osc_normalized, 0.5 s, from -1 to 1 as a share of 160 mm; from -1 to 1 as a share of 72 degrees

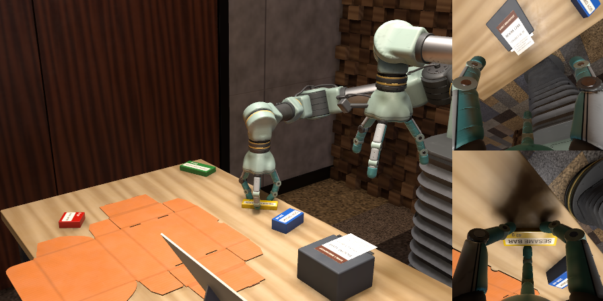R 506 -412 20, 0 0 -100, -36 93 0, 48, tips 0 -31 147, 27 16 147, -29 17 147. L 453 -8 265, 0 0 -100, 0 -100 0, 142, tips 0 82 147, 71 -41 147, -71 -41 147. Base. Camera 1229 739 657, -45 -83 -34, -88 48 -1

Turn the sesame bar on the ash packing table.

[0.000, 0.000, 0.000, 0.000, 0.000, 0.000, 0.43, 0.000, -0.002, -0.005, -0.039, -0.025, -0.004, -0.007, 0.008, 0.001, 0.000, 0.000, 0.000, 0.000, 0.000, 0.000, -1.00, 0.000, 0.000, 0.000, 0.000, 0.000, 0.000, 0.000, 0.000, 0.000, 0.000, 0.000, 0.000]
